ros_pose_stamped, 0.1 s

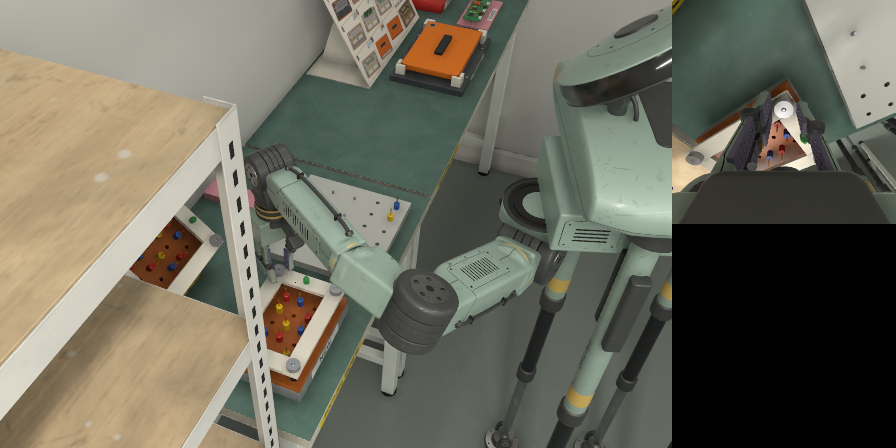R 688 3 79, 0 0 -100, -78 -62 0, 32. Base. Camera 501 899 1094, 6 -71 -71, -100 -8 0
pose: {position: {x: 0.6876, y: 0.0026, z: 0.0790}, orientation: {x: -0.900, y: 0.436, z: 0.000, w: 0.001}}
gripper: {position: 0.0321}
base: {forward: 0.0000, left: 0.0000, turn_left: 0.000}

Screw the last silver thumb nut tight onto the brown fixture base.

pose: {position: {x: 0.6877, y: 0.0016, z: 0.0791}, orientation: {x: -0.977, y: 0.214, z: 0.000, w: 0.001}}
